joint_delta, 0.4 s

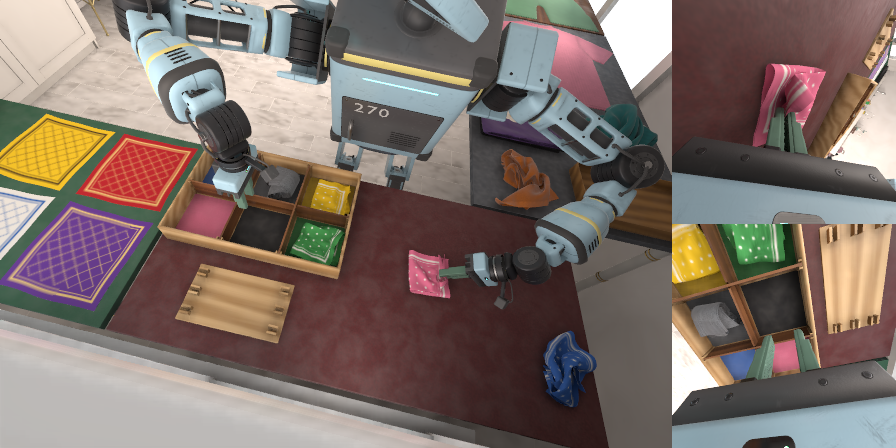R joints 144 60 -122 121 101 -78 -33, 418 -289 202, 1 1 -100, 100 -1 1, 29. L joints 83 71 -93 106 125 -42 -171, 404 250 26, 2 -73 -68, 5 -68 73, 3. Torso joints 443. Base. Camera 785 -43 793, -51 -4 -86, -22 97 9

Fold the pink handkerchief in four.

L493510513496514488482522
